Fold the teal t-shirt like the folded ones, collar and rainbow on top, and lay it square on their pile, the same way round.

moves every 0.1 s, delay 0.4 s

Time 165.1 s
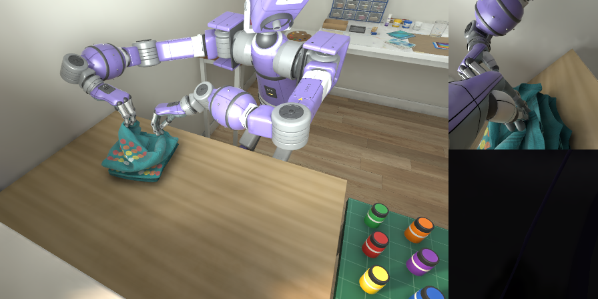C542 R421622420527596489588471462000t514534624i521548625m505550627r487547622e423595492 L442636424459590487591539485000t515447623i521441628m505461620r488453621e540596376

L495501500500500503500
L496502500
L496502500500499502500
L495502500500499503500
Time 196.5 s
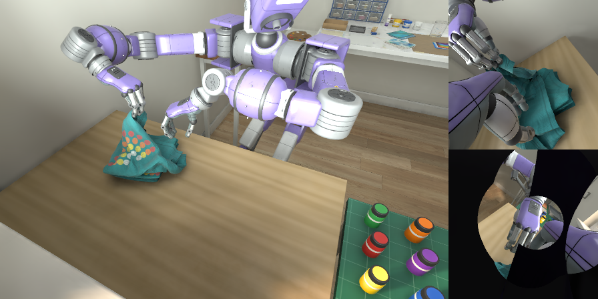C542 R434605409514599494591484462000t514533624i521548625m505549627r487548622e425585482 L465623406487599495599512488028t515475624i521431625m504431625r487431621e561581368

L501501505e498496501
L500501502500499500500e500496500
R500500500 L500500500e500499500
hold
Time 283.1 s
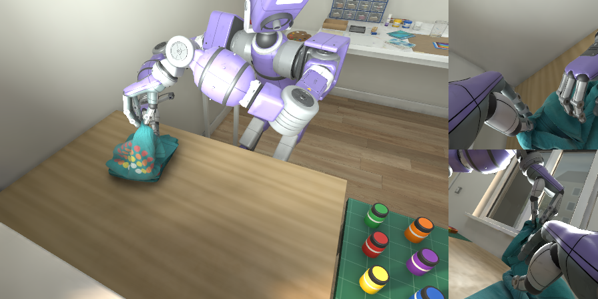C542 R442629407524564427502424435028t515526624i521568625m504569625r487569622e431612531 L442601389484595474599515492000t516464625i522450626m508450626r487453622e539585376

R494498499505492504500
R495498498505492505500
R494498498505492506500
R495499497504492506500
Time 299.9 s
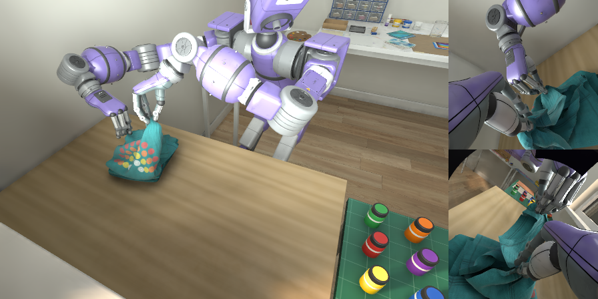C542 R420621405513598488585482451000t513546624i523556627m503544623r487546622e425595481 L446604397488596474599511495000t516464625i522450626m509449627r487453622e539585376

R492495506501494504500 L502504507500499500500
R492496506501495503500 L502504506501499499500
R493499507501496503500 L502504506
R495500507501496503500 L502504506
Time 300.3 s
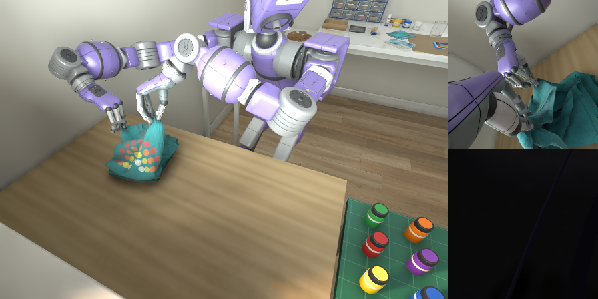C542 R416618407510599490589486457000t513546624i523556627m503544623r487546622e426592478 L448606400489596475599510495000t516464625i522450626m509449627r487453622e539586376

R496500509500496503500e498496506 L502504506
R497500509499496503500 L501503505
R498500509499497503500 L501503505500499500500
R498501508499497503500 L501504504
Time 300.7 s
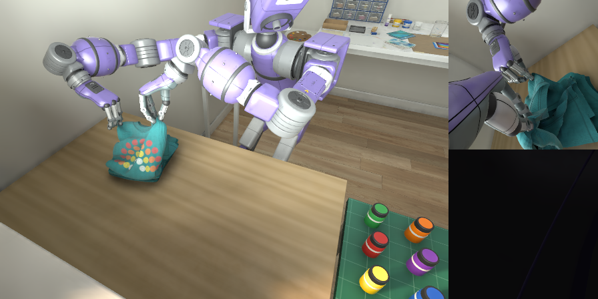C542 R412617410506599492593492464000t513546624i523556627m503544623r487546622e427589476 L449608403490597476600509496000t516464625i522450626m509449627r487453622e538587377

R499500507499497502500 L501503503
R499500506499498502500 L501502503501500499500
hold
hold
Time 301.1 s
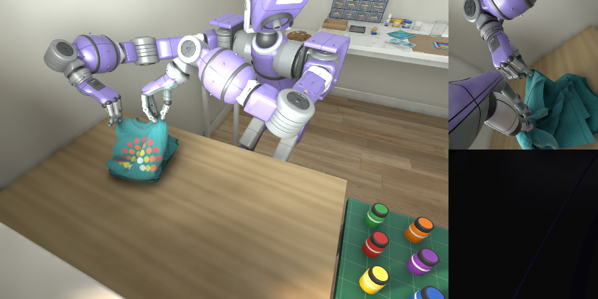C542 R411617414502600490595495468000t513546624i523556627m503544623r487546622e426588479 L449609405490596476600509497000t516464625i522450626m509449627r487453622e538588377

hold
hold
hold
hold
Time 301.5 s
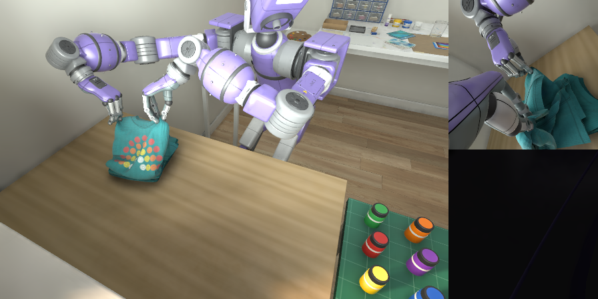C542 R411617416500599489596497471000t513546624i523556627m503544623r487546622e425589482 L449610406491597476600508497000t516464625i522450626m509449627r487453622e538588377

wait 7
R500500501 L499500500500500502500
L498499501500500503500
R499501502500499500500 L497498501500500504500
R499501503 L496497502500500506500
R499502503 L496498502500500507500
R499501503500500499500 L496498502500500507500
R499501503500499499500 L495499503500500507500
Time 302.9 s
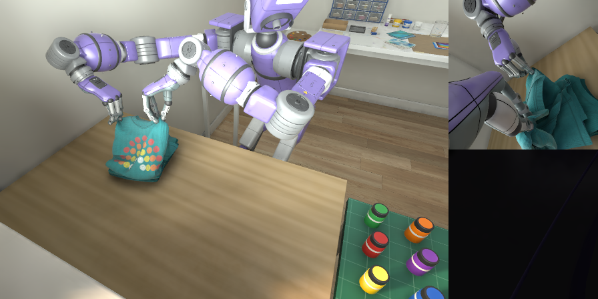C542 R411617416500599489596497471000t513546624i523556627m503544623r487546622e425589482 L449609406488596476599511497000t516464625i522450626m509449627r487453622e538589377

R499502503 L494499503500500507500e502504499
R500502503 L494500503500500508500e502505499
R500502503 L495500503500500508500e504507498
R500502503500499500500 L495501504500500508500
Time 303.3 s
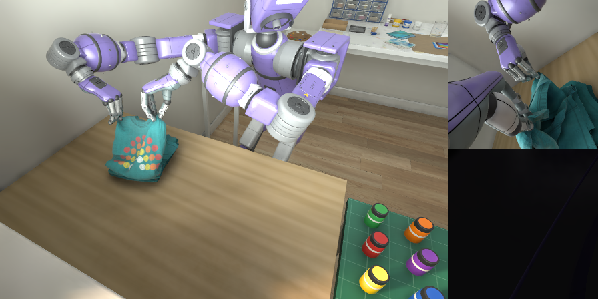C542 R410618417501599489596496472000t513546624i523556627m503544623r487546622e425589483 L446608407479595476598521497000t516464625i522450626m509449627r487453622e539591376

R499502503499499500500 L494501504500500508500
R499502503 L494502504501500507500
R500502503 L495502504501500506500
R500502502500499500500 L495501504500500506500
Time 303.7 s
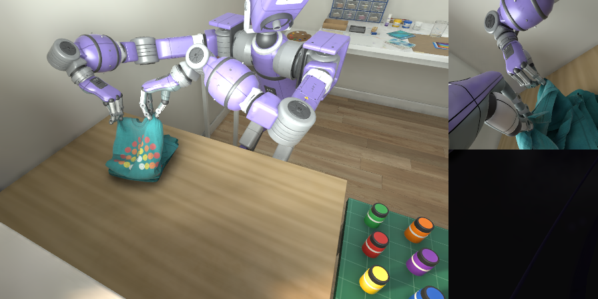C542 R410619418501599489596496473000t513546624i523556627m503544623r487546622e424590484 L444608408468592476595532497000t516464625i522450626m509449627r487453622e540594376

R500502502 L496501504500500505500
R500502501499500500500 L496502503500500505500
R500501501 L497502502500500504500
hold
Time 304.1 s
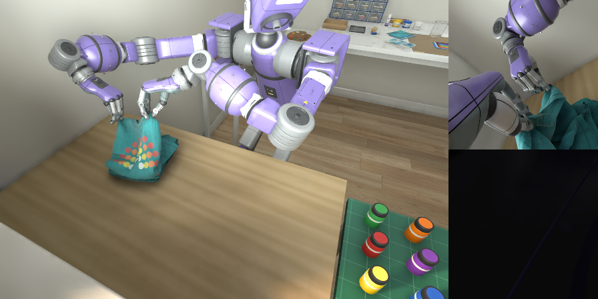C542 R410620420501599488596496474000t513546624i523556627m503544623r487546622e424591486 L441609410459588477591541497000t516464625i522449626m509449627r487453622e540598376

R500500500
hold
hold
hold
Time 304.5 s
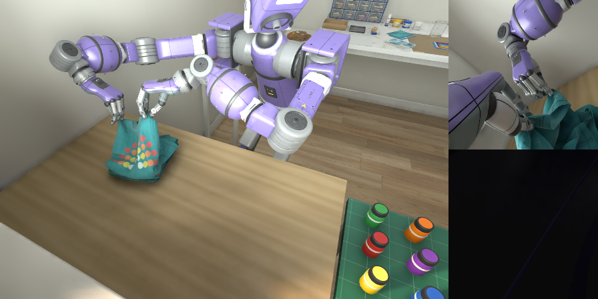C542 R410620420501599487596496474000t513546624i523556627m503544623r487546622e424591487 L439609411454585477588547497000t516464625i522449626m509449627r487453622e540601377

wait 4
R500501502500499501500 L499502503
R500503503 L499505505
R501504504 L499507507
R501504505 L500508508
R501504506499500500500 L500510510
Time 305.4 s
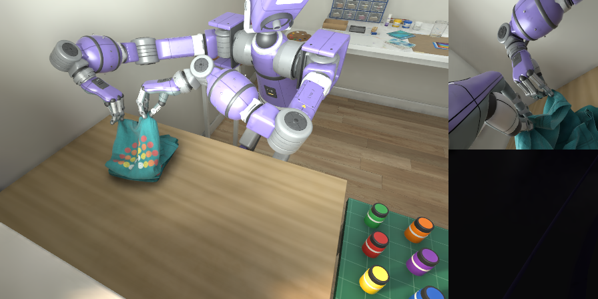C542 R410620420501599487596496474000t513546624i523556627m503544623r487546622e424591487 L439609411454585477588547497000t516464625i522449626m509449627r487453622e540601377

R501505506 L500510510
R501506506 L501511510500501500500
R502506506500499500500 L502512509
R502507506 L504512508
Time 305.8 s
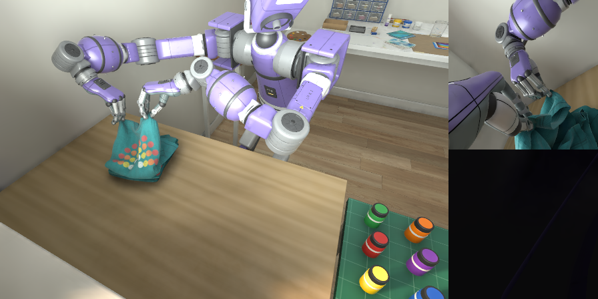C542 R410622422500599487597497475000t513546624i523556627m503544623r487546622e423592489 L439612414454586477588547497000t516464625i522449626m509449627r487453622e539603378

R501507506499499501500 L505512508501500500500
R501507506 L506513507501500499500e502505500
R501508506499499500500 L507514506500500498500
R501508506499499499500 L508513505500500498500
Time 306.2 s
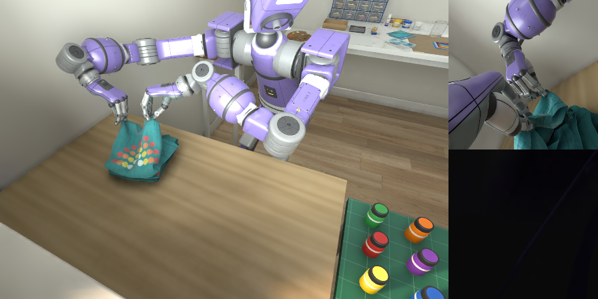C542 R411624424500599486597497475000t513546624i523556627m503544623r487546622e423594493 L439617418454586477588547497000t516464625i522449626m509449627r487453622e538606379

R501508505499498499500e500501507 L509513505501501497500
R501509505 L509513505501501497500
R501508505500499499500 L508513504500500497500
R502509505500499499500 L507513504500500496500
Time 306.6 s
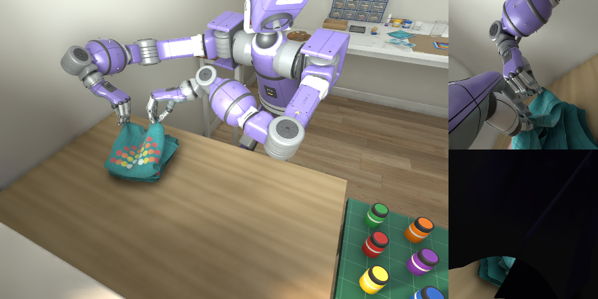C542 R411628427500599485597497477000t513546624i523556627m503544623r487546622e423596497 L442623422455586478589546497000t516464625i522449626m509449627r487453622e539610380

R502509504499499500500 L507512503501500496500
R502509503499499500500 L507512502501500497500
R501508502 L507511501500500497500
R501507502499499500500 L506510501500501496500
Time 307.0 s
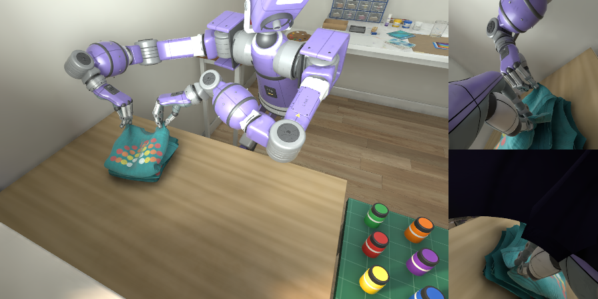C542 R412631429501599484598496479000t513546624i523556627m503544623r487546622e422597499 L446628424458588479591542497000t516464625i522449626m509449627r487453622e540612380

R501507502 L505509501500501496500
R501507502 L505508500501500497500
R501507501 L505508499501500497500
R501505501500499500500 L504506499500500497500
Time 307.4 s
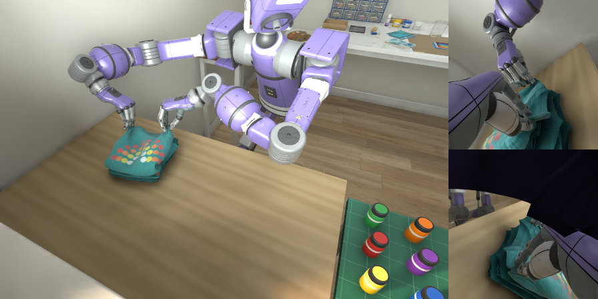C542 R412635430501599483598495480000t513546624i523556627m503544623r487546622e423599501 L449633425463590479593538497000t516464625i522449626m509449627r487453622e541614380

R500504501 L503505500500500498500
R500503501 Le500497499
hold
hold
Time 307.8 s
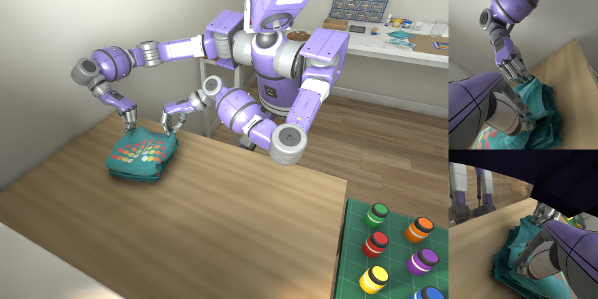C542 R413638431501598483598495481000t513546624i523556627m503544623r487546622e423600503 L452637425468593481595532496000t516464625i522450626m509449627r487453622e542615379

hold
L501500500t504462481i497521490
R499499500t505524488i497479491m501499499r500504500 Lt503469486i497516492m496509495r500497500
R498499500499500500500t503503497i498494497m500509502r500512500 L502500500t501488495i499500499m496499498r500489501
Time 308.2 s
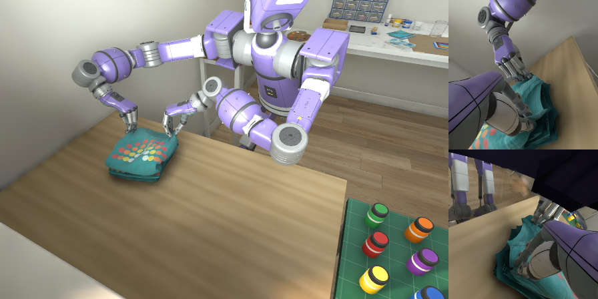C542 R413639431502598483598495481000t513546624i523556627m503544623r487546622e423601503 L452638425469593481595531496000t516464625i522450626m509449627r487453622e542614379

Rt502484501i499509499m500519503r500515500 L502500500t500505499i499488500m497487500r500486500
R498500500t501482501i502508498m500516503r500516501 L503500500t499509499i499485500r500486500
R498499500t500479501i501510498m500511501r500508500 L503499500t500512500i499485499m499486499r501490499
R498499500t500491500i500505499m501508500r500505499 L503499499t500507501i500493500m499494499
R498499500t500498500i500501500m500505500r500502499 L502500499t500502500i500499500r500497500
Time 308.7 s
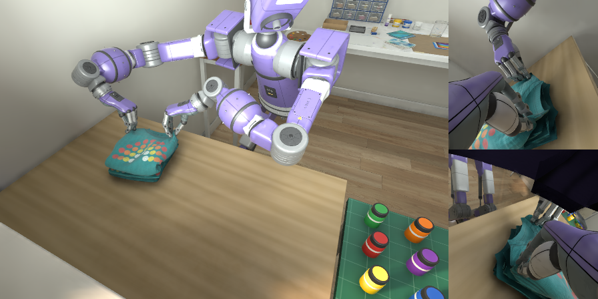C542 R413639431502598482598495482000t514546623i519557627m504545623r487551622e423600503 L453638425469593481595531496000t516463625i523449626m505448627r487450622e543614379

R498500500m500504501 L502500500m500501500
R498500501500501500500 L502500500
L502500500
R499499500 L502500500
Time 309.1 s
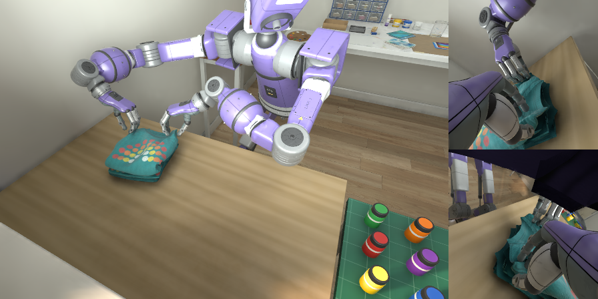C542 R412639431502598482598495481024t515526624i521567625m504563625r487565621e423600502 L454638424469593481595531496025t515473625i521433625m504433625r488435621e544614378

hold
hold
hold
R500498501 L500497500500499499500
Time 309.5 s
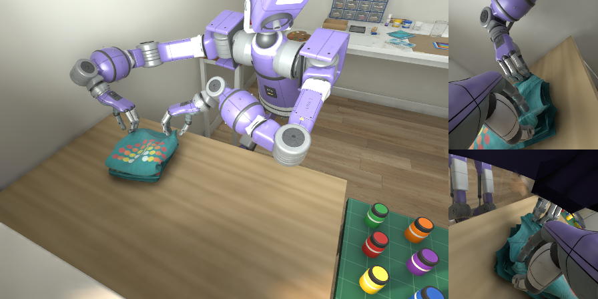C542 R411638432501598482598495481023t515528624i521566625m504566625r487566621e423600502 L455638425469593481595531496023t515472624i521434625m504434625r487434622e544614378

R500494501501501500500 L501494501501499498500
R499491501 L501492501501500498500
R499490501502502500500 L502490501501500498500
R499490501502503500500 L502489501501500498500
R499489501502503500500 L502489501502499498500
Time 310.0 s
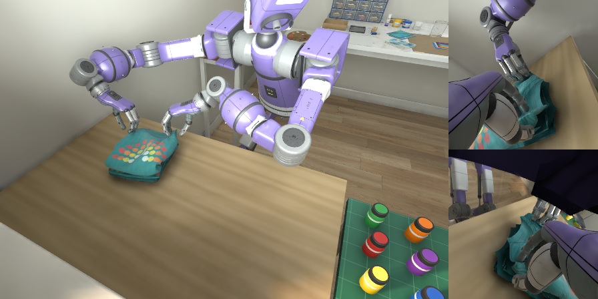C542 R411638432501598482598495480023t515528624i521566625m504566625r487566621e423600502 L455637425470593481595530497023t515472624i521434625m504434625r487434622e544614378

R499488502502503500500 L502489501502499498500
R499489501502504500500 L503489501501499497500
R499489500502505500500 L503489501501499497500
R499490500502505500500 L503489500502498497500
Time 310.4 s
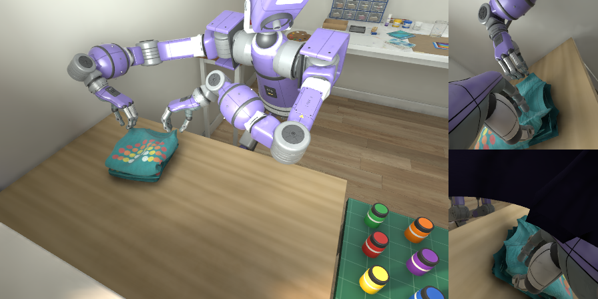C542 R410633432501599484597496477023t515528624i521566625m504566625r487566621e422598502 L456633425473595482596527498023t515472624i521434625m504434625r487434622e542611378

R499491500502506500500e500493504 L504490500502498497500
R499490500502507500500 L505491500502498497500
R498489499502508500500 L505490500502497498500
R498490498501508500500 L506490499502496498500
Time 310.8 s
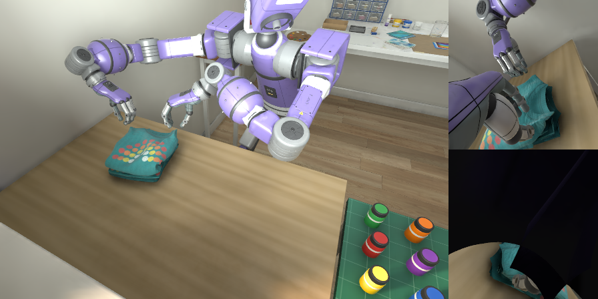C542 R410628433500599487596496471023t515528624i521566625m504566625r487566621e422596502 L457628426477596484597524500023t515472624i521434625m504434625r487434622e540607378

R497490497501510499500 L506490498502495498500e498489499
R497491497502510499500 L507491498502495497500
R497491497502511500500 L508490498502494497500
R497491496502512500500 L509491498502494498500
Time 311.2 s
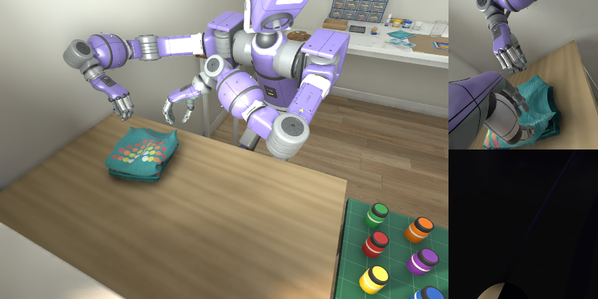C542 R409624433499600490592497460023t515528624i521566625m504566625r487566621e422594504 L460624426481597486598520505023t515472624i521434625m504434625r487434622e539605378

R496491496502512499500 L509492497502494498500
R496492496501512499500 L509492496503493498500
R495493495501513499500 L509492496503492498500
R495493495501514499500 L510493496502492498500
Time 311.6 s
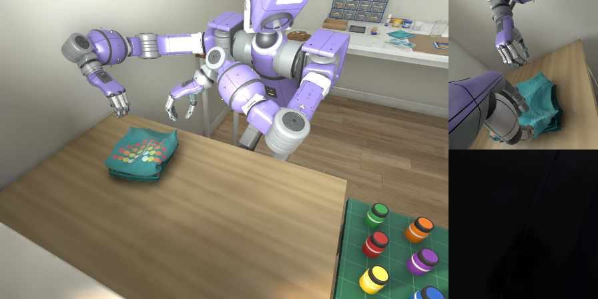C542 R408620431498600493584498446023t515528624i521566625m504566625r487566621e422592504 L463620425486598488598516514023t515472624i521434625m504434625r487434622e539601377

R496494494501514499500 L510494496502492499500e501492499
R496495494501513500500 L510495496502492499500e503489497
R495496494501513500500 L510496496502492499500e504487496
R495497494501513499500 L510497496503492498500e504487497
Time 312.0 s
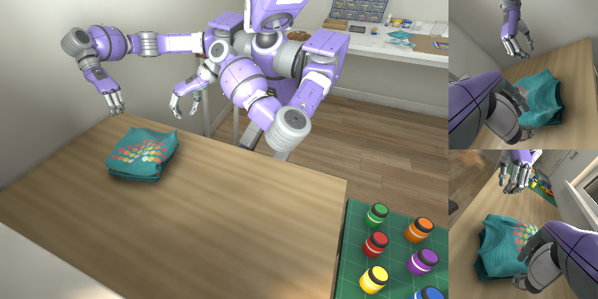C542 R406617430498600496574498433023t515528624i521566625m504566625r487566621e422591505 L467617423489599490596513524023t515472624i521434625m504434625r487434622e539599377

R496498494501513499500 L509496495502492499500e504489497
R496498495501512500500 L509497496502493499500e504491497
R496499496500511500500 L509498497502494499500e505490497
R496498495500510499500 L508499496501494499500e505490497
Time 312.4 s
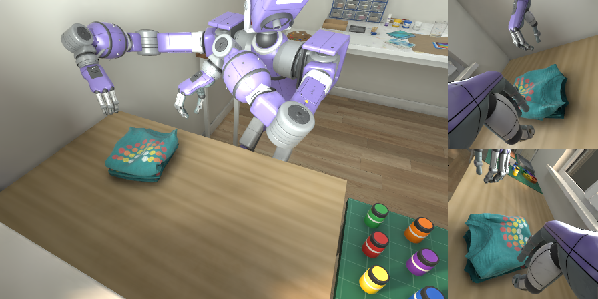C542 R404615427499600498556499417023t515528624i521566625m504566625r487566621e422590506 L472615422492599493592510537023t515472624i521434625m504434625r487434622e541594375

R497499496500509499500 L506499496501494499500e504490498
R498500497500507500500 L505500497501495499500e504490498
R498500498
R499500499500501500500 L501500500
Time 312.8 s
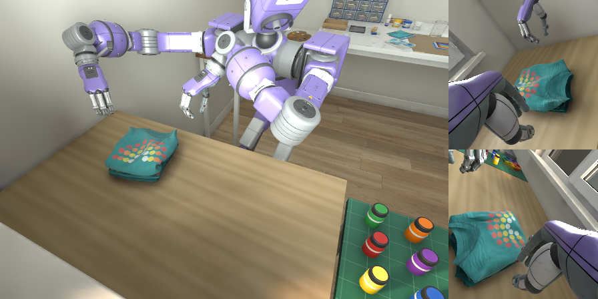C542 R403614425499600499543500410023t515528624i521566625m504566625r487566621e422590506 L476614420493600495589508546023t515472624i521434625m504434625r487434622e542591375

hold
hold
hold
Lt515495500i500490501m500495502r500499500
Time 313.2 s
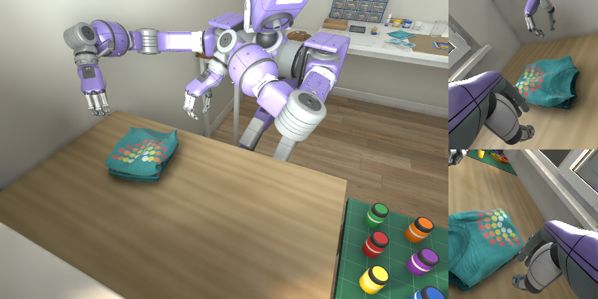C542 R402613424500600499533499406023t515528624i521566625m504566625r487566621e422589507 L478613419495600496585507552023t515472624i521434625m504434625r487434622e544587374

Lt539476492i502463497m500472505r499488502
Lt549457477i504439485m500439496r497458500
Lt535444462i504441476m500428481r497441490
Lt503443456i503463478m501442472r496437474
Lt490464471i501484487
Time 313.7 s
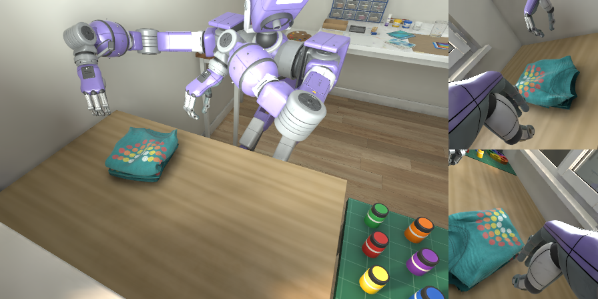C542 R401613423500600499533499406023t515528624i521566625m504566625r487566621e422589507 L478613419495600496585507552025t523470624i522428626m504431627r487433622e544587374

Lt491484486i501491491r499483485
Lt493496499m500498497r500495494
Lt496498500
L497501499500499501500t496498500m500499499r500499499e500498500
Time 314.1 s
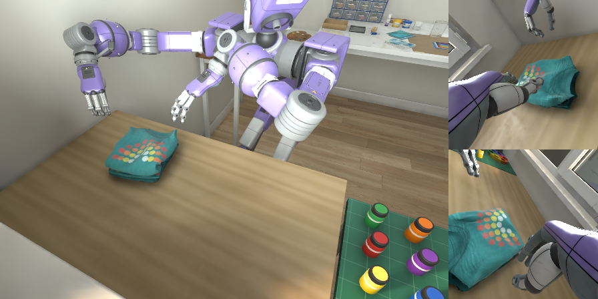C542 R401613423500600499533499406023t515528624i521566625m504566625r487566621e422589507 L478613419495600496585506552037t570414588i526366606m504357613r484373614e544587374

L494503498499497502500m500499499e500493500
L491504497498496503500e498492501
L490504497498496504500e496494503
L489505497498495504500e494499503
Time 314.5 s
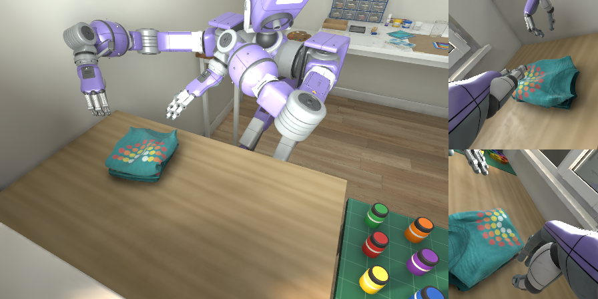C542 R401613423500600499533499406023t515528624i521566625m504566625r487566621e422589507 L478613419495600496585507552030t557397575i527357597m504347603r482355598e544587374

R500500500 L488505497498495504500t501500500e492499505
L486508496497494503500
L486508495497493504500
L486508495497493504500e490497506
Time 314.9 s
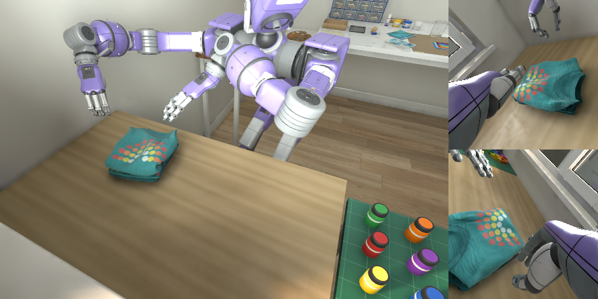C542 R401613423500600499533499406023t515528624i521566625m504566625r487566621e422589507 L474615418490599493582512557029t556396574i527357597m504346602r482355598e542584375

L486509495497493504500t498499500e490490507
L485509495496492504500e488493508
L484510494496492504500
L485511494497492504500t501500500
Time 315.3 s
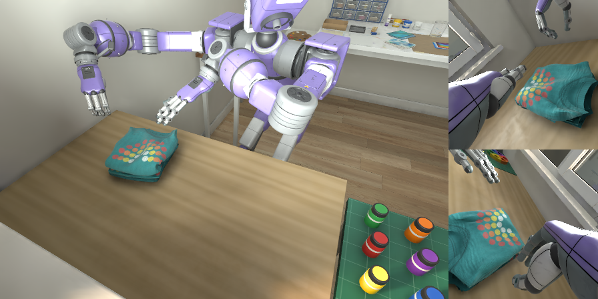C542 R401614423500600499533499406023t515528624i521566625m504566625r487566621e422589507 L468618416486598488575519564030t557397574i527357597m504346602r482355598e538584377

L485512494497491504500
L485512493496491504500
L486512493496491503500t499500500
L486512493497491503500
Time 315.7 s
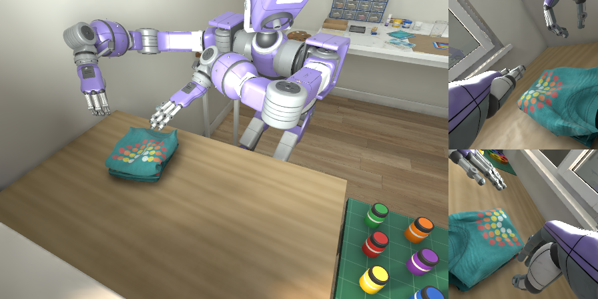C542 R401613423500600499533499406023t515528624i521566625m504566625r487566621e422589507 L462622413483597481567525570029t555396574i527357597m504346602r482355598e534583380

L487512493497491503500
L487512493497491503500
L488513493496491502500t498499500
L488513494496491502500t501500500
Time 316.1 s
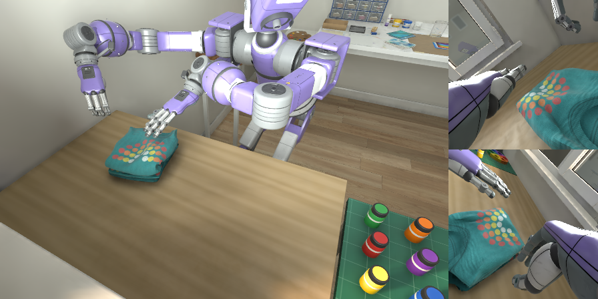C542 R401614423500600499533499406023t515528624i521566625m504566625r487566621e422589507 L454628409481594473554533578030t557397574i527357597m504346602r482355598e526587385

L489513494497491502500
L490512494497491501500t501500500e489516513
L490512494497492501500t499500500e491522513
L491512494497492501500t501500500e492519513
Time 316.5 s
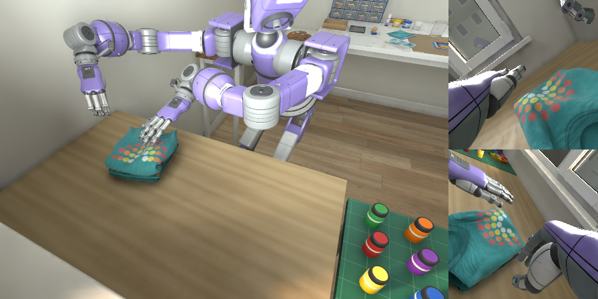C542 R401613423500600499533499406023t515528624i521566625m504566625r487566621e422589507 L450632406482592467543538582029t555396574i527357597m504346602r482355598e522590389

L492511495498493501500t499500500e493514512
L493510495498493501500e493511512
L494509495498494501500
L495508496498495500500
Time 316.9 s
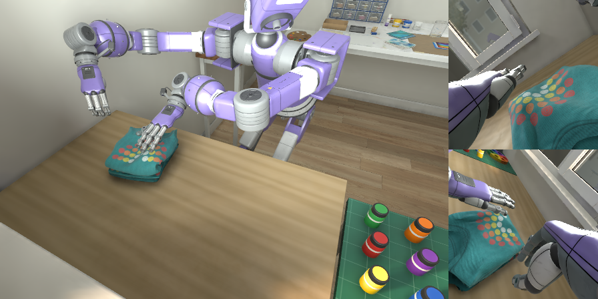C542 R401613423500600499533499406023t515528624i521566625m504566625r487566621e422589507 L445638403485590460530543585030t557397574i527357597m504346602r482355598e516599396

L496506497498496500500e496509508
L498504499
hold
hold
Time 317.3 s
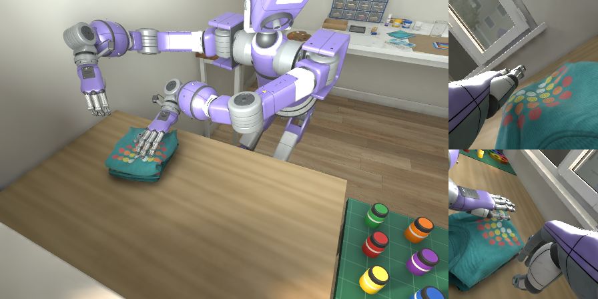C542 R401613423500600499533499406023t515528624i521566625m504566625r487566621e422589507 L442642401489589456521546587029t556396574i527357597m504346602r482355598e513603401

hold
hold
L499501500
L499502500
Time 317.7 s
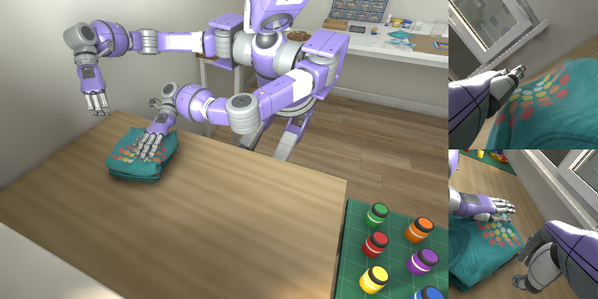C542 R401613423500600499533499406023t515528624i521566625m504566625r487566621e422590507 L441644400490588454518547586029t556396574i527357597m504346602r482355598e513604402

L500504500
L500505500e501508502
L500505500e502510502
L500505500e502509502
L500506499
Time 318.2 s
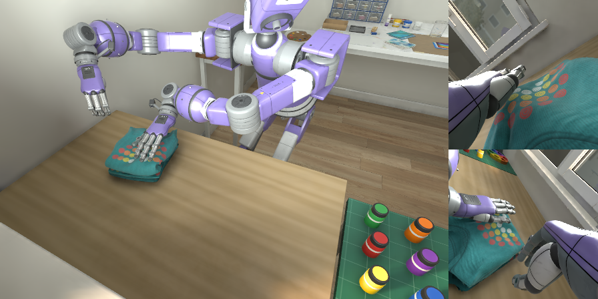C542 R401613423500600499533499406023t515528624i521566625m504566625r487566621e422590507 L441644400490588454518547586029t556396574i527357597m504346602r482355598e513605402

L500506499
L501506500
L500505500
L500505500
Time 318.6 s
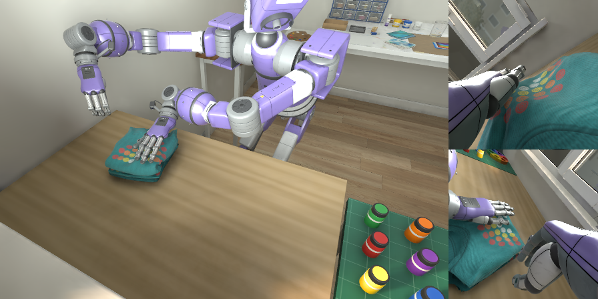C542 R401613423500600499533499406023t515528624i521566625m504566625r487566621e422589507 L441647400490588454518547586029t556396574i527357597m504346602r482355598e514609403

L500505501
L500506500
L500506500e501509502
L500506500e502511502
